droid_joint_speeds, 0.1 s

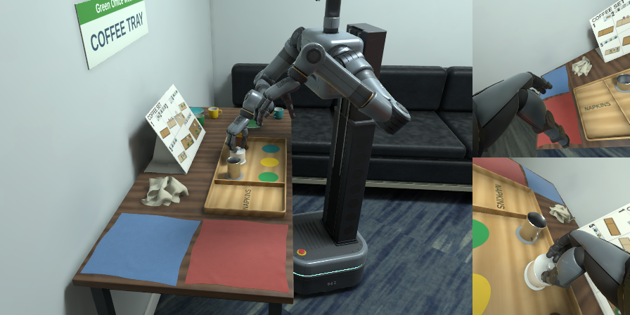R joints 31 30 -68 113 9 -71 57, 461 52 79, 0 0 -100, 90 44 0, 30, tips 17 23 124, 26 70 125, 6 70 125, -13 41 63. L joints -16 65 45 134 76 -92 21, 416 441 381, 0 0 -100, -100 0 0, 96, tips 17 13 122, 29 -106 123, 6 -107 125, -18 -107 121. Torso joints 719. Base. Camera 759 1527 868, -17 -86 -49, -98 20 -2

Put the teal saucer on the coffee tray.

[0.00, 0.00, 0.00, 0.00, 0.00, 0.00, 0.00, 0.68, 0.000, 0.000, 0.000, 0.000, 0.000, 0.000, 0.000, 0.000, 0.000, 0.000, 0.000, 0.000, 0.00, 0.00, 0.00, 0.00, 0.00, 0.00, 0.00, 0.00, 0.000, 0.000, 0.000, 0.000, 0.000, 0.000, 0.000, 0.000, 0.000, 0.000, 0.000, 0.000, 0.000, 0.000, 0.000, 0.00]
